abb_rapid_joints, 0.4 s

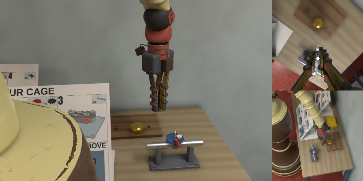R joints 10 27 36 91 1 26 103, 572 -90 157, 1 1 -100, 92 -40 1, 10. Torso joints 411. Camera -101 -314 516, 84 37 -40, 40 -92 -2
MoveAbsJ [9.7,26.8,35.8,90.8,1.0,25.9,102.7], vmax, fine, tool0;
g_MoveTo 9.9;
Set_torso [410.9];

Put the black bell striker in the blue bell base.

MoveAbsJ [16.1,22.9,37.7,95.4,0.0,23.4,58.9], vmax, fine, tool0;
g_MoveTo 7.3;
